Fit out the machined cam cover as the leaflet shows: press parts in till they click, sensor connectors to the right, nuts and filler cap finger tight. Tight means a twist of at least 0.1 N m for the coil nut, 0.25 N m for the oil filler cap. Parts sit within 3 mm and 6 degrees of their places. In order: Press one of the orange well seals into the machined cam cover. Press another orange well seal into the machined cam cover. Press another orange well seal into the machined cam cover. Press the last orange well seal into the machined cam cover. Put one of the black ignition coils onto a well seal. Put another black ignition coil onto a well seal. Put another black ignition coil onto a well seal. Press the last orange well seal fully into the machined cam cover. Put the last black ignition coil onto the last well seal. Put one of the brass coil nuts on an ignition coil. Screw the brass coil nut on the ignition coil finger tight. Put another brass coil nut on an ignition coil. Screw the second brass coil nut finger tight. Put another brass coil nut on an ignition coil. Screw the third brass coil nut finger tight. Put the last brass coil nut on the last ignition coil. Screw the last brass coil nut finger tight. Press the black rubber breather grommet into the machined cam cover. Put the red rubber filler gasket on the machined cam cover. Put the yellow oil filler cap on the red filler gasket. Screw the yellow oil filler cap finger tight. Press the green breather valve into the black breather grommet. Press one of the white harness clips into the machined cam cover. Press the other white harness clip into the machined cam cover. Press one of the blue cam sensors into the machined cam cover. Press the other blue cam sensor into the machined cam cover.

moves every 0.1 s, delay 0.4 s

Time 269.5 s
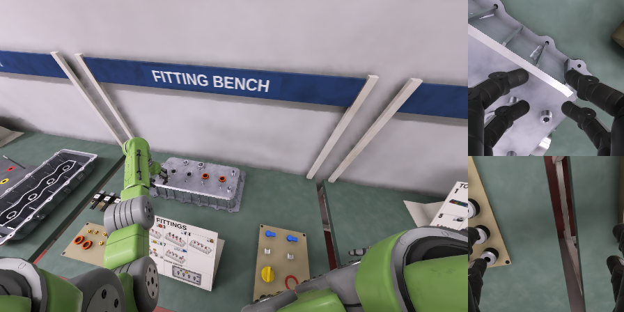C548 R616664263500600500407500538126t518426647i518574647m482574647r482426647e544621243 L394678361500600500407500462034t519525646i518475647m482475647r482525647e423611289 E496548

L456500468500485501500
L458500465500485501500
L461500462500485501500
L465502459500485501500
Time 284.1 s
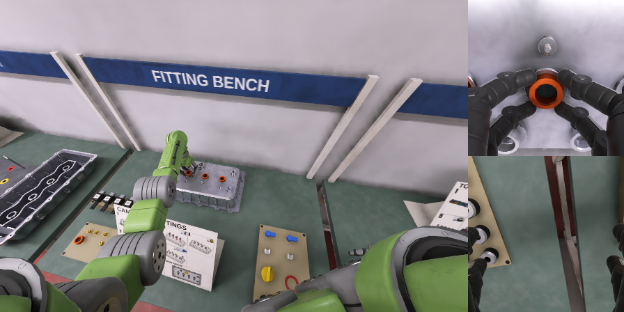C548 R616664263500600500407500538126t518426647i518574647m482574647r482426647e544622243 L431685381500600500402500522020t519518646i518482646m482482646r482518646e438607305 E496548

L499491499t499501500m500499500r500501500
L500491498t499502500i500499500
L500494498
Lm500499501r500501501
hold
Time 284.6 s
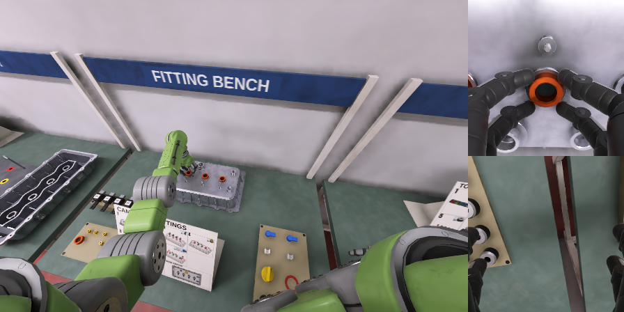C548 R616664263500600500407500538126t518426647i518574647m482574647r482426647e544622243 L431684381500600500403499522021t519519646i518481646m482481646r482519646e438606305 E496548

L500499499i500499500
Lt500496501i500504501m500505500r500495500
Lm500506500
Lt500496500m500506500r500495500
